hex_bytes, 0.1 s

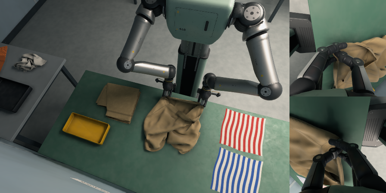R 40 1237 661, -11 96 -27, 32 29 90, 0, tips 0 2 141, 23 -13 140, 0 17 149, -23 5 145. L 281 1237 580, -10 96 -26, -32 -28 -90, 0, tips 0 -1 140, 23 14 139, 0 -14 150, -23 -6 144. Base. Camera 1280, -9 88 47, 100 10 0

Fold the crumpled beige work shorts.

7FC817812800800800FED8008008008008008008008008008008008008007ED80A800800800FFF800800800800800800800800800800800800800800800
